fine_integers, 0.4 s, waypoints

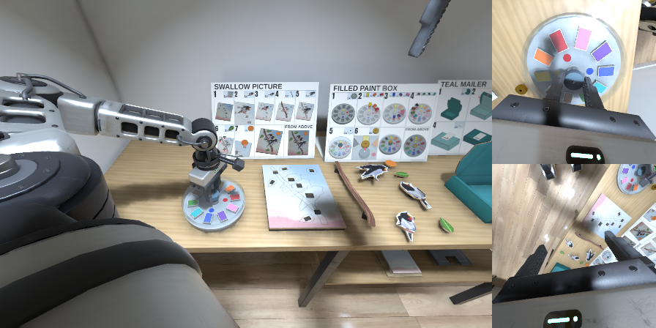R 403 30 475, 0 0 -100, 0 100 0, 110. L 304 394 63, 0 0 -100, -95 -30 0, 35. Base. Head 44 41. Camera 101 59 511, 54 52 -66, 70 -72 0
40268,2971,47460,1,-31414,-7,11000,30412,39364,6301,25348,-18533,1,3518,0,0,0,7685,7157

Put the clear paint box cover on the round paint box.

40265,2939,47460,0,-31417,-8,11000,30406,39342,5430,25362,-18520,1,0,-2,-9,2,7666,7155
